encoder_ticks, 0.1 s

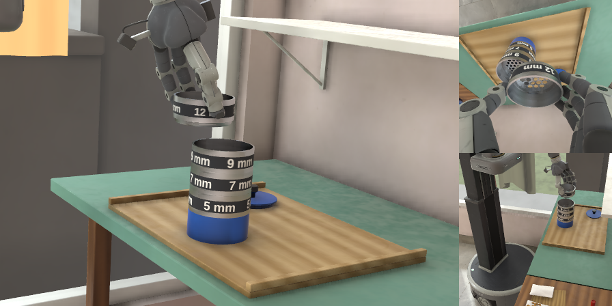R joints -22 26 2 140 52 -14 -115, 473 143 234, 39 2 -92, -5 100 0, 98, tips 0 -63 176, 30 52 178, 0 58 178, -30 52 178. Torso joints 946. Camera 96 -1085 427, 32 92 -22, 95 -32 7
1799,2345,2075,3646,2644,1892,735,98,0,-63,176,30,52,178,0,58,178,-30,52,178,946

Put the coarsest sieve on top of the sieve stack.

1916,2349,2108,3647,2427,1904,805,83,0,-53,176,30,47,178,0,49,178,-30,49,178,946
